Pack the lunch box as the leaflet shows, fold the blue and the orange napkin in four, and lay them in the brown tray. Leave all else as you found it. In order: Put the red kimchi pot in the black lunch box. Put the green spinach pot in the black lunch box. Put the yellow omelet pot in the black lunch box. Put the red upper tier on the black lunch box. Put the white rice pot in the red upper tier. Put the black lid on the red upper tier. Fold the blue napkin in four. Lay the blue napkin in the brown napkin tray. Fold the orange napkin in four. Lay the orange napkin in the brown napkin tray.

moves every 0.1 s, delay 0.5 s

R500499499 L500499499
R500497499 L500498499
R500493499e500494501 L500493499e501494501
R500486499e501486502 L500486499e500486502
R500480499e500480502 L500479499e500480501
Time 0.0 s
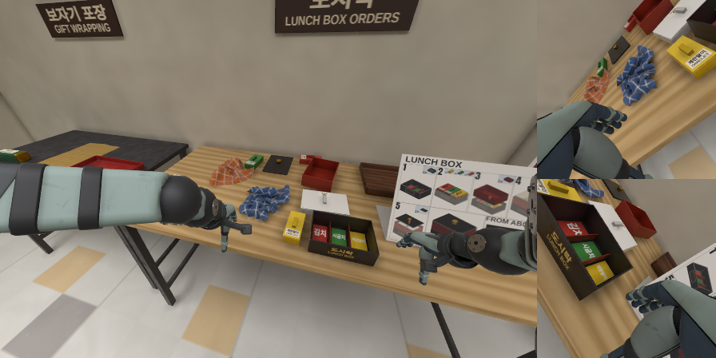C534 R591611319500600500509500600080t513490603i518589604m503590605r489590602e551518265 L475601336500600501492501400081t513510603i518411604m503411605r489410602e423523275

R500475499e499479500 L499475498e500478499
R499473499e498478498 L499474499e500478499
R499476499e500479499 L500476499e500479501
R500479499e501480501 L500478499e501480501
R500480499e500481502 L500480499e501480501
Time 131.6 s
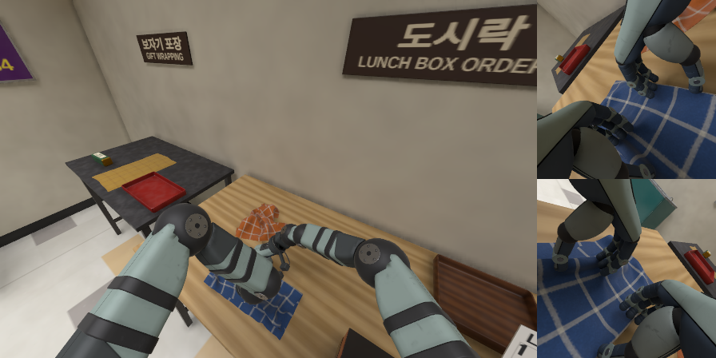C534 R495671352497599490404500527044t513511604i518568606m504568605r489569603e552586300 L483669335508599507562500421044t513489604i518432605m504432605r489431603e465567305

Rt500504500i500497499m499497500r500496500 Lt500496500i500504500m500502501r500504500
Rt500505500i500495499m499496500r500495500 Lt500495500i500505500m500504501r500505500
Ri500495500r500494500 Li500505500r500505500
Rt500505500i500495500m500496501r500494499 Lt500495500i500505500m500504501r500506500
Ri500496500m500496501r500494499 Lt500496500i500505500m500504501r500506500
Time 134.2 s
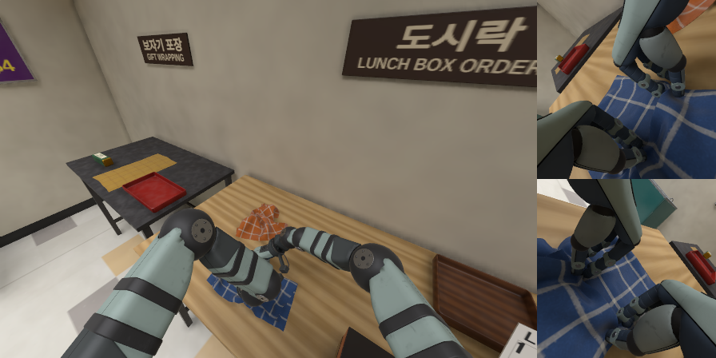C534 R494672353497599490404500527008t513528605i519543606m504554605r489538602e552588301 L483671337508599508562501421004t513470606i518459605m504448605r489461603e465568306

R503491499 L500489498
R501480498r500499500 L500479498
R500470498t501515494i498489495m500497499 L500469498
R500463498 L500463498
R499460498 L501460498e487472493
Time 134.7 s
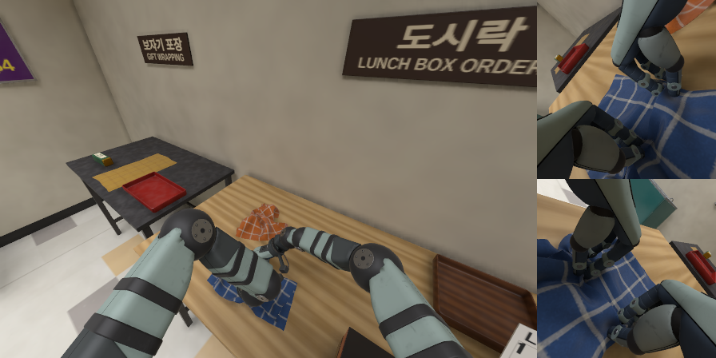C534 R495672352497599490404500527003t513531604i519543606m504551605r490541602e552587301 L483671336508599507562501421000t513467604i518458605m504452604r489460603e465568306

R500458499t501514495i498488495 L500459499
R501458500500501500500 L501459500499501500500
R502459500500502500500 L502459501500502500500
R508462501500505501500e512480495 L506462504501505500500
R515464503501510501500e521481493 L510464508501510501500
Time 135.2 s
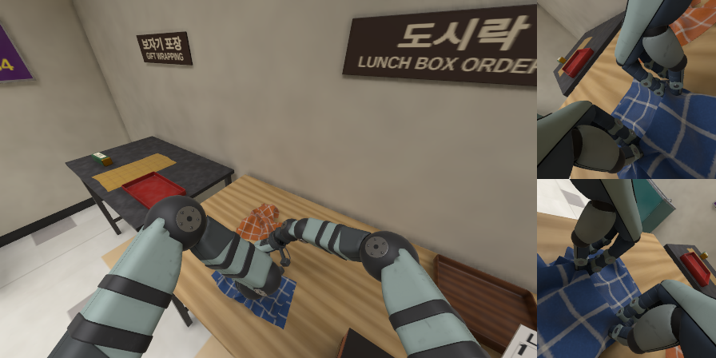C534 R495658352497599490404500527000t513533604i518544606m504548604r490540603e556574300 L483657335508599507562501421000t512466604i518458605m504452605r489460603e461555302

R523467505501515501500 L515467513501515502500
R527469507502518502500 L518469517502518502500
R529472508502519502500 L520473518502519501500
R530477508502519502500 L521478519502519501500
R530483508503519501500 L523484521503519501500
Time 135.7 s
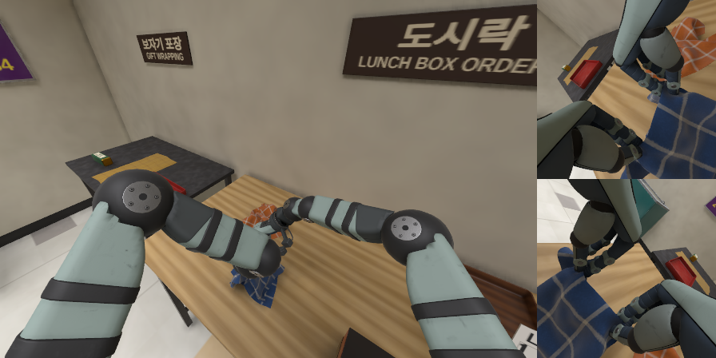C534 R497637353496599491406499533000t512533604i517544606m504548604r490540602e563561297 L485635337508599507557501418000t511465604i518458605m504452605r489460603e456540296

R531490509503520501500 L526490522504520501500
R531495509503520501500 L527495522504520501500
R532497509504519500500 L528497522504520500500
R531496510504519500500 L528497523504519500500
R530496509504520500500 L527496523504519500500
